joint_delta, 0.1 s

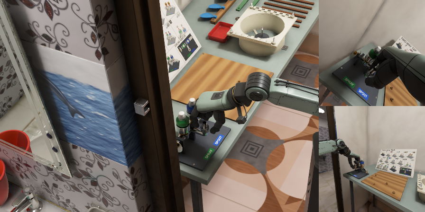R joints -85 -14 118 -8 -56 10, 127 445 88, 5 20 -98, 23 95 21, 21, tips 19 28 149, 20 84 150, 8 52 89, -13 48 80. Torso joints 789. Camera -1084 283 1347, 71 18 -68, 15 -98 -10

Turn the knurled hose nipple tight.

R502499500504503497499t500500500i500500500m499500500r500500500
